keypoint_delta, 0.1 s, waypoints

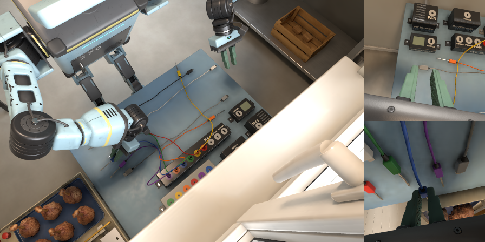R -229 945 246, -44 78 -44, 68 -2 -73, 12. L 205 792 570, 31 82 -48, -83 -1 -56, 22. Base. Camera 991, 2 92 39, 100 -3 0

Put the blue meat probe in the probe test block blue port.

R497439489544526516527525532 L500500499500500501500500501 B500500500
